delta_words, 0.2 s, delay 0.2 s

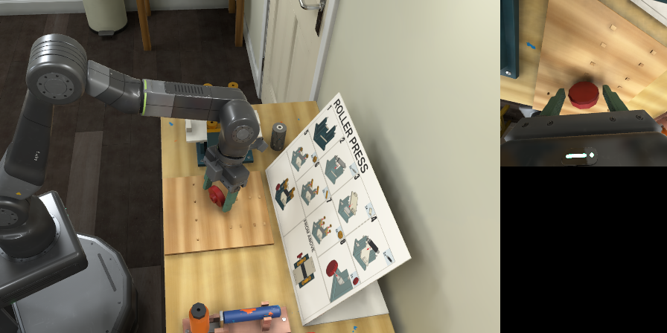R -34 900 640, -21 96 -16, 61 0 -79, 72. Base. Camera 937, 4 77 63, 100 -5 0

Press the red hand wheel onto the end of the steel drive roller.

R up 1 tipaway 0 close 28 B500500500
